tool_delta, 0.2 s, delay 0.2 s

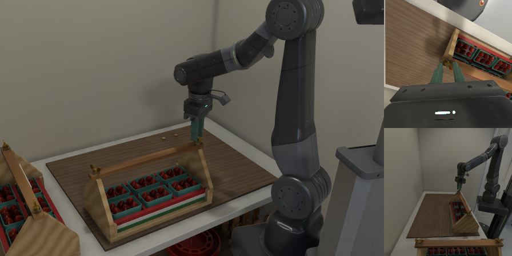R 47 611 1163, 0 100 0, -45 0 -90, 24. Base. Camera 834, 2 45 89, 100 -5 0

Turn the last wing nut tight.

R520511432500500500532 B500500500
